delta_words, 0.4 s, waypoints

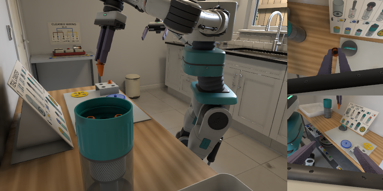R 63 93 1362, -26 48 -83, -95 4 32, 128. L -156 127 732, -25 94 -23, -68 0 73, 18. Camera 429, 0 34 94, 100 -1 0

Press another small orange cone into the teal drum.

R right 0 tipaway 0 L right 31 up 25 near 150 ccw 24 close 18
